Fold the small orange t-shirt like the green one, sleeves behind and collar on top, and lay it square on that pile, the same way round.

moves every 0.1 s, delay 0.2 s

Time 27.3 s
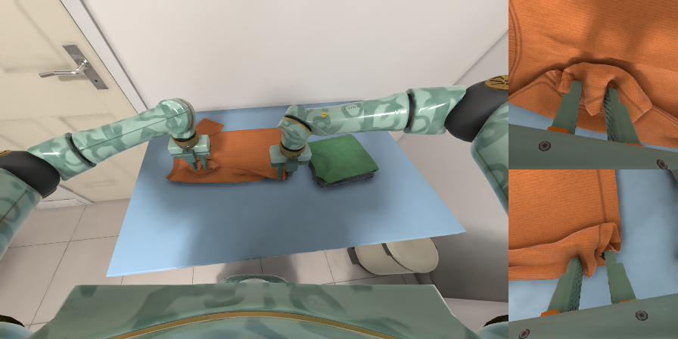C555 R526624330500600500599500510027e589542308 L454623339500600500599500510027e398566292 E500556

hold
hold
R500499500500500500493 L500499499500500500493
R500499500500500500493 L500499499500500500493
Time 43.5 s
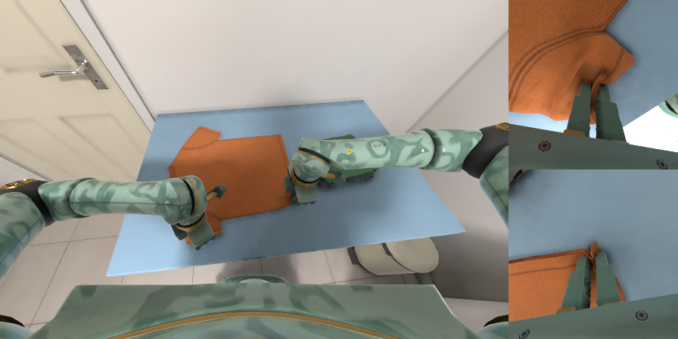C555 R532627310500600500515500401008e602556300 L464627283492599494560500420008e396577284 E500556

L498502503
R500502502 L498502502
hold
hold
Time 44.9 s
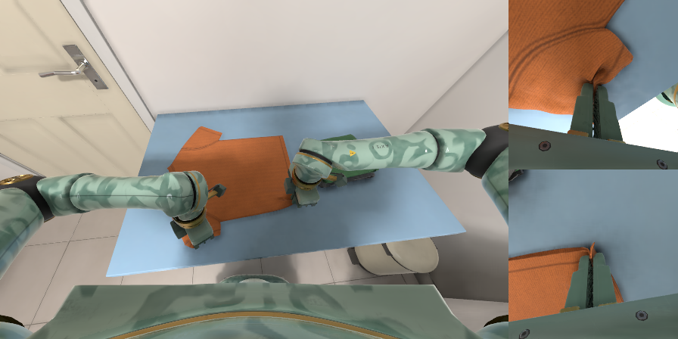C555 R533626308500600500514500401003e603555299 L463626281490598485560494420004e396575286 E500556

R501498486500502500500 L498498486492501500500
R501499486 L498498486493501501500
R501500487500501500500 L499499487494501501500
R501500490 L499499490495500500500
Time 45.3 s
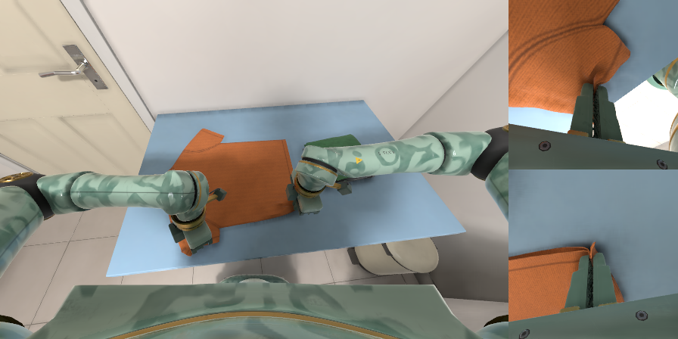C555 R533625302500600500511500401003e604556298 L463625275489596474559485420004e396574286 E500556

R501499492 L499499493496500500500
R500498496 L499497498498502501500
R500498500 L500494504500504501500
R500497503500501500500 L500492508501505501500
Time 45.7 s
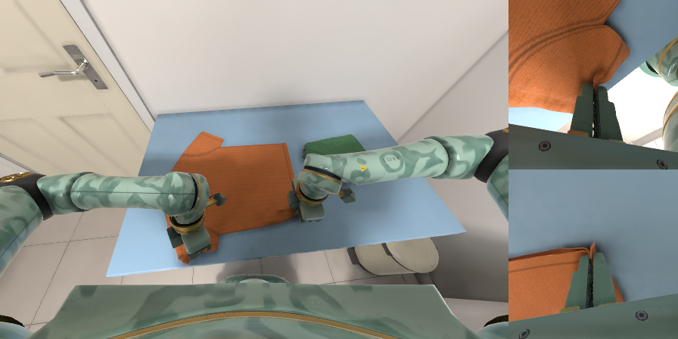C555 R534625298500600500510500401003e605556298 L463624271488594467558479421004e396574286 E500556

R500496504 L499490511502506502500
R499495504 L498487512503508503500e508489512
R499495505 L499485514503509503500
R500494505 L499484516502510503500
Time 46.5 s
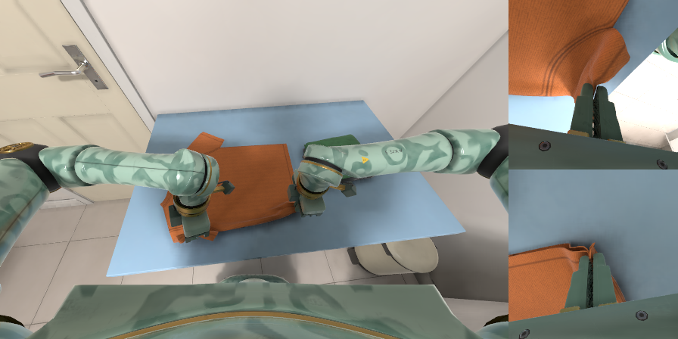C555 R533621301500600500509500400003e604553299 L461613282474594477538489408004e404561298 E500556

R500494506 L498482520504511502500
R499494506 L498483519503509502500e505476508
R499495506 L498485518503508502500e505474507
R500496506 L499487516503508502500e504476506
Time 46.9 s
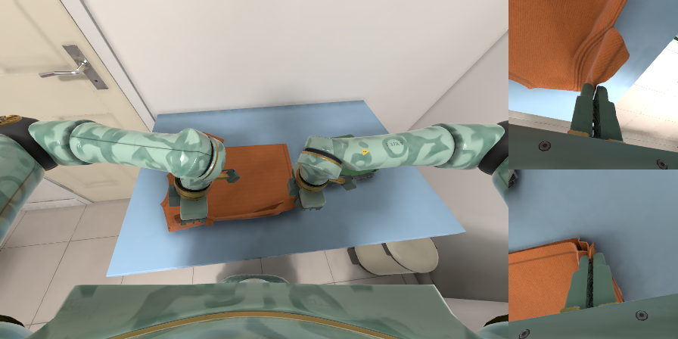C555 R533619304500600500510500400003e604552299 L461606290468594486525494403004e406554302 E500556

R500496504 L499488514503507502500
R499497503 L499491511502506501500
R499497503 L499493508501504501500
L499496504501502501500
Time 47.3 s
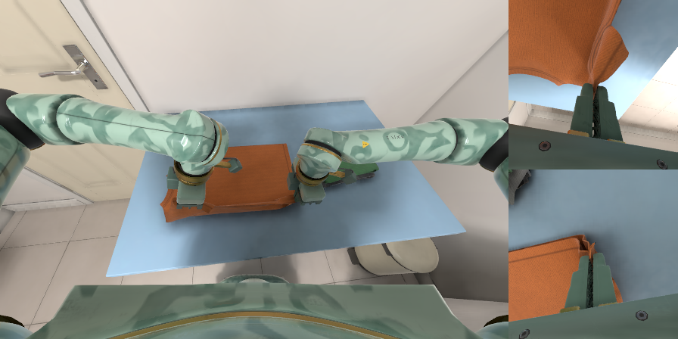C555 R533617306500600500510500400003e604551299 L460600298463593494514499401004e408543304 E500556

L500498501
hold
hold
hold
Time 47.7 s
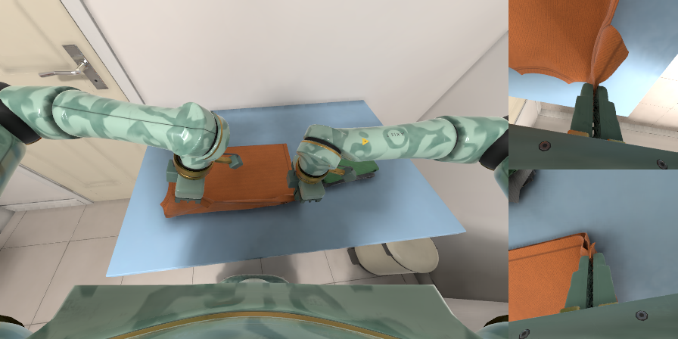C555 R533617307500600500510500400003e604550300 L460598300462593496510500400004e408542304 E500556

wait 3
R500500500499500500500 L500502502499501499500
R500501501498500500500 L499505504498503498500
R500501502497500500500 L499506506498504497500
R500501502496500500500 L499507508498505496500e493509495
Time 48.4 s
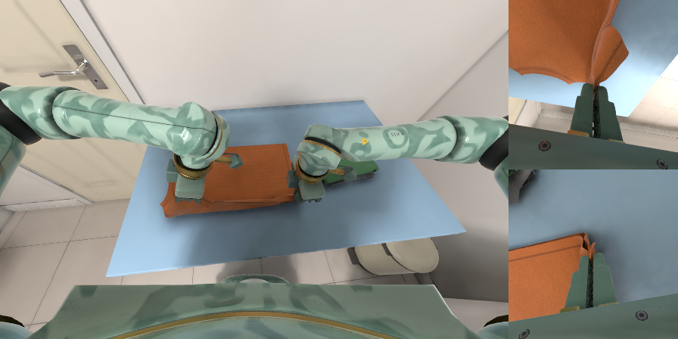C555 R533617307500600500510500400003e604550300 L460598300463593496509499400004e408542304 E500556

R500502502496500499500 L499509510497506496500e492509495
R499502503496500499500 L499511510496506495500e492513494
R499502504495500500500 L499511512495507494500e493517493
R500502504494500500500 L499511513495508494500e493521492
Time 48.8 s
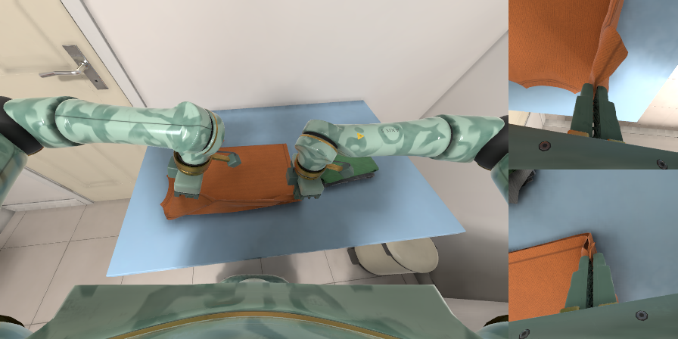C555 R532618308501600494510494401003e603551300 L459602304467594495502495400004e405547302 E500556

R500503504494500499500 L499513513496508494500
R500503504494500499500 L498514514495508494500
R500503504493500500500 L497514515495508493500
R500503504493500500500 L498513514495507492500
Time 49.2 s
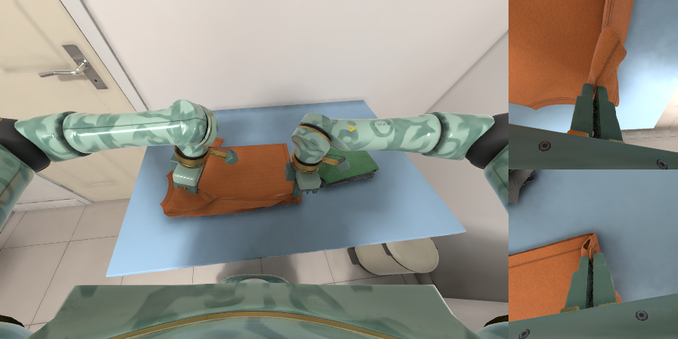C555 R532619310502599484510484402003e600551302 L459608310476596490488486402004e401557298 E500556

R499503504494500499500 L499513513494507492500
R499504504495500499500 L499513514494506491500
R500504504495500500500 L498513513495506491500
R500503504495500500500 L498511512495506492500
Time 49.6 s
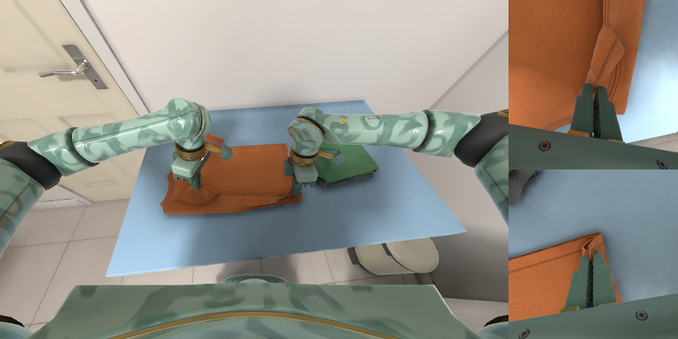C555 R532620312502597476509476403003e598552303 L458613316484597483477480405004e400564295 E500556

R500502504495500499500 L499510511495505493500
R500502503496500499500 L499509510496504493500e506513496
R500502503497500500500 L499508509496504494500e505512496
R500502502497500500500 L499506507497504495500
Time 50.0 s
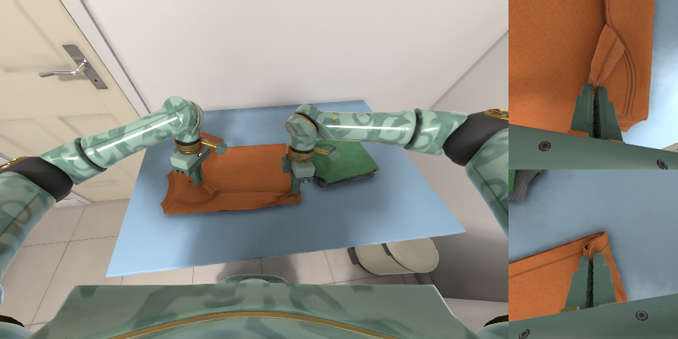C555 R532622314503595468509468406003e595553304 L457618322495597476466475409004e401570292 E500556

R500502502497500499500 L499505506498503496500
L499504504498502497500
R500500500499500500500 L500502502
hold
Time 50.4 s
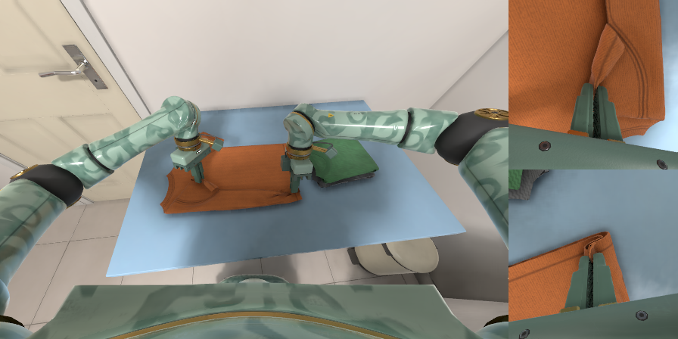C555 R532623315504593464509463407003e593553305 L457622325502596471459474412004e403574291 E500556

L500499500500500500500
hold
R500499500501500500511 L500499500500500500510
R500499502504500500500 L501500502503500500500
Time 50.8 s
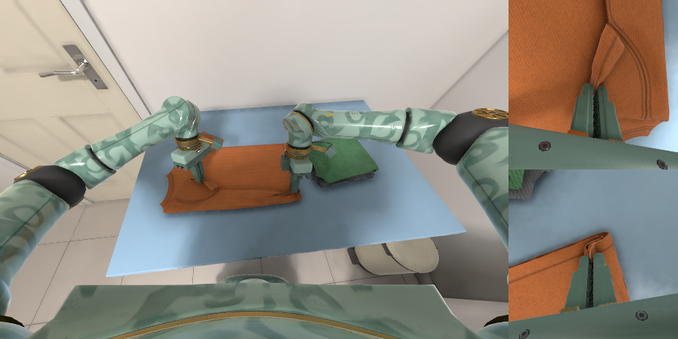C555 R532623316504593463509463408003e593553305 L457622326503595469458473413004e403575291 E500556

R500498504508500501513 L502500504507500501516
R500498505511500501500 L502500504509500501500
R500499506512500501507 L503500504510500501506
R499500506513499501500 L503500505511500501500
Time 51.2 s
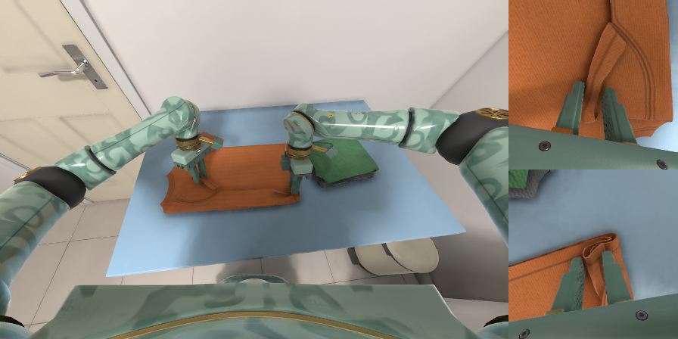C555 R532623317503595469509468406022e594553304 L457622327502597474458477412022e403575291 E500556

R499501506513499501500 L503501506511500501500
R499501508511500501500 L503501507509500501500
R499501510510500501500 L504501509508500500500
R499501511508500501500 L505502510507500500500
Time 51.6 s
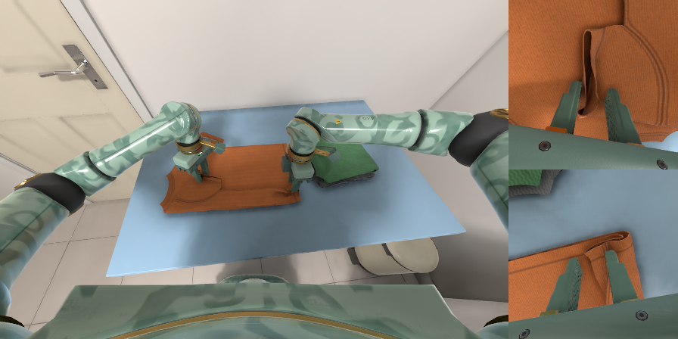C555 R531623319502599487510487401029e597552303 L458623329501599490459491409028e403578288 E500556

R499500511505500500500 L505501510505500501500e508507500
R499500511503500500500 L505500510
R500501511 L505501509
R499500509 L504501509
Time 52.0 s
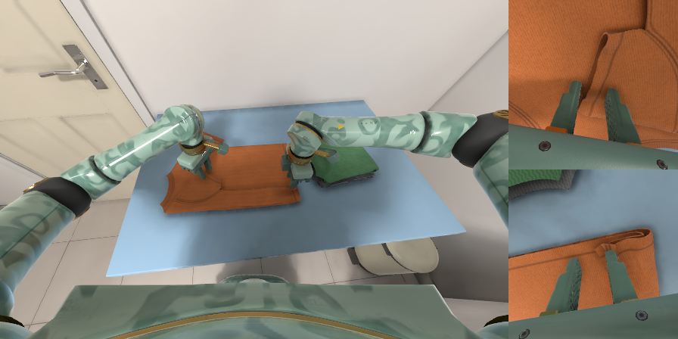C555 R531623324501600499510499400029e598552303 L460623334500600500459499409028e405581288 E500556

R499499508 L504500508
hold
R500500501 L501499501
hold
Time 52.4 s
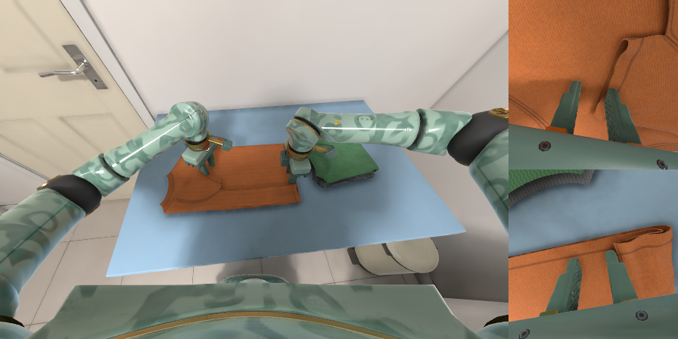C555 R530624329500600500510500400029e596552303 L462624338500600500459499409028e408581290 E500556

hold
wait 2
R500496502500500500504 L500495502500500500505
R500493505 L499491506500501500500
R499491509 L499489509
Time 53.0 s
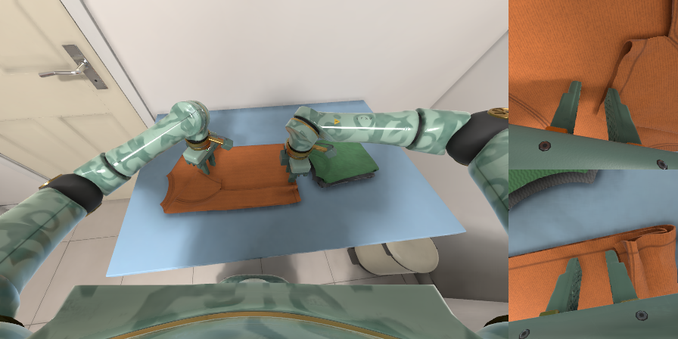C555 R530624329500600500510500400029e596552304 L462624338500600500459500409028e409581290 E500556

R499490512 L499489512500501500500
R499491515 L497490517
R498493519 L496492523501501500500
R498494525 L493494530501501501500
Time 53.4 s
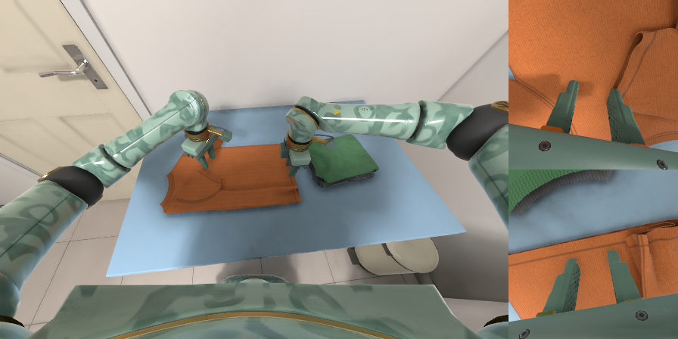C555 R530620334500600500510500400033e595550305 L462619343500600500457499410033e410578293 E500556

R498495529500500500497 L490496535501501502497
R498497531 L490497538502501502500
R498498530 L490497538
R498500528501501500500 L490500533502501502500
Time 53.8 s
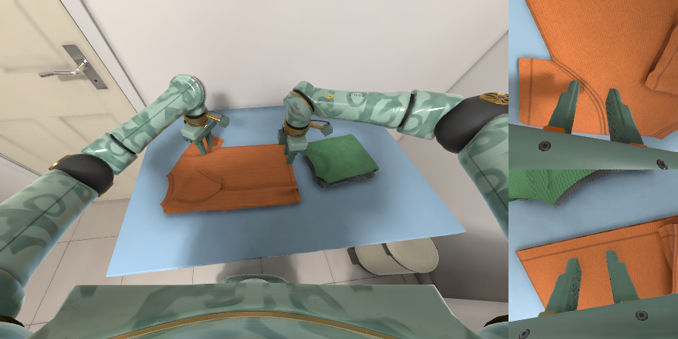C555 R529618345500600499510499401030e590548307 L458617357498600500456499410030e415574298 E500556

R498502525 L491503529502501502500
R499504521 L493507524502501502500
R500506517500501500500 L494509520502501502500
R500507513 L496508516502501502500
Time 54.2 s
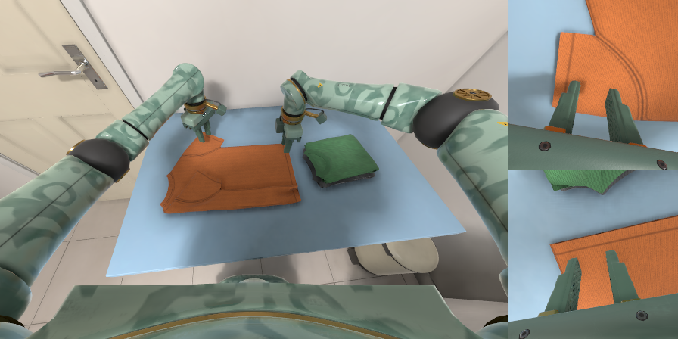C555 R528618357500600500509500400030e582548310 L454617371496600501455499411030e425569303 E500556

R499505510 L496506512
R500502505 L498504506
R500500501501500500500
hold
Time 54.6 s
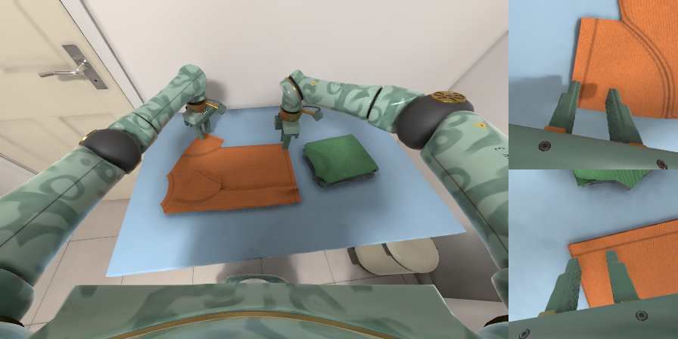C555 R528621363500600499508499400030e576550311 L452621377494600503454500411030e432566306 E500556

hold
hold
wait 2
L499499499
hold
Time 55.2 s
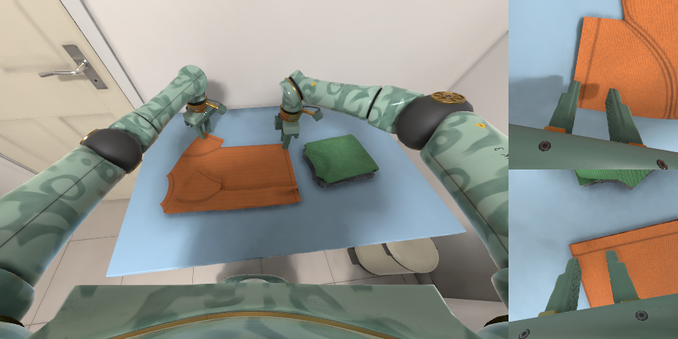C555 R528621363500600500508500400030e576550311 L452621377494600503454500411030e433565306 E500556

hold
hold
R500501500 L501500500
R500503501 L500502500
R500504501 L500504500
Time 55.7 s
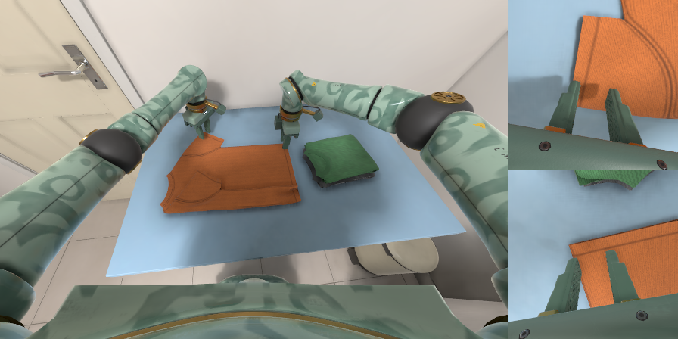C555 R528621363500600500508500400030e576550311 L452621377494600503454500411030e432566306 E500556

R500506501 L500506500500499500500
R500507501 L500507501
R501508502 L500507501
R501508502 L500507501500499500500
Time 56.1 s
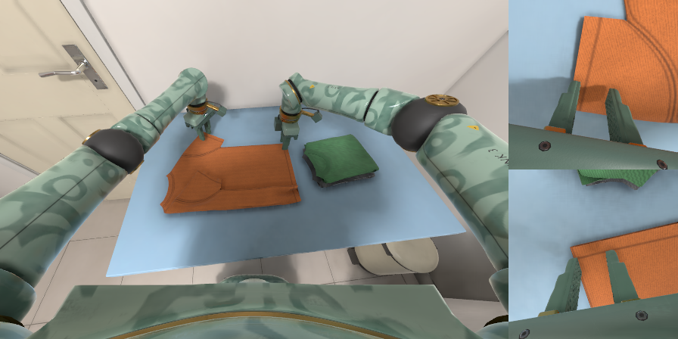C555 R528624364500600500508500400030e574552311 L452624378494600503455500411030e434566306 E500556

R500507501 L500506501
R500504501 L500504500
R500503501 L499505500
hold
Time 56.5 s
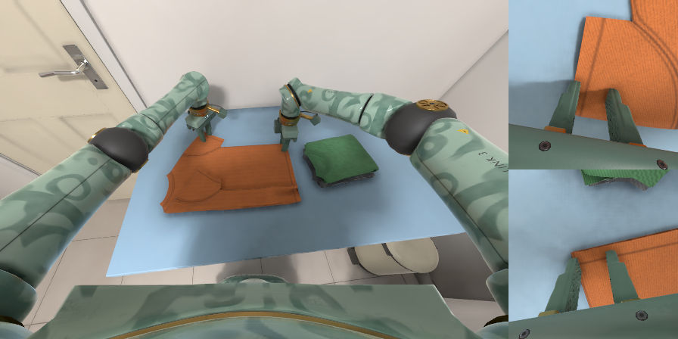C555 R528627365500600500508500400030e572554311 L452626378494600503456500410030e436565307 E500556

hold
R500501499500500500493 L499503498500499501492
R500501498500500500490 L499502497500499501490
R500501497 L498502496500500500496
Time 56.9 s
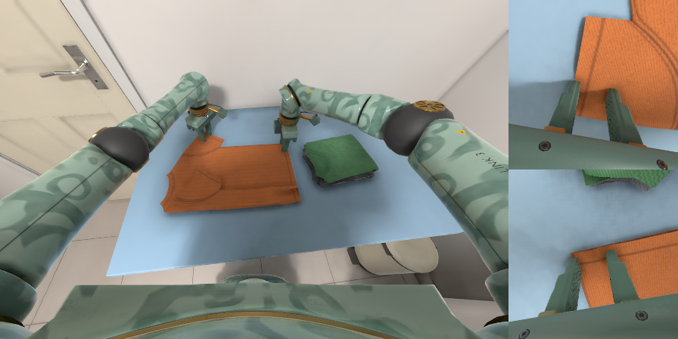C555 R528627365500600500508500400030e572554311 L452626379494600503456500410028e436565307 E500556

R501501497500500500492 L498502496500500500492
R501501497 L498502496
R500501497500500500497 L498502496499500500497
R500501496 L498502496
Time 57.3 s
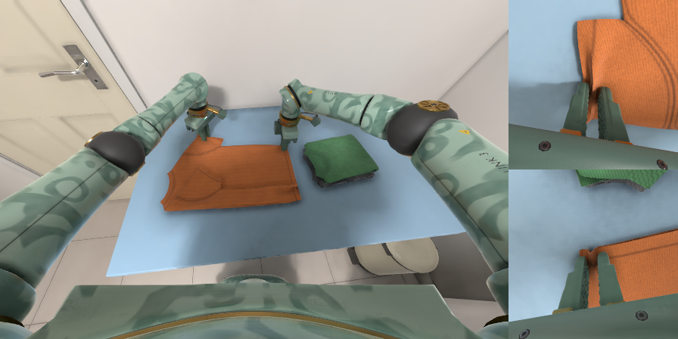C555 R528627364500600500508500400012e574554311 L452626377493600504456501410012e433567306 E500556

R500501496500500500495 L498502496500500500495
R500501496 L498502496
R501501497 L498502496
R501501498
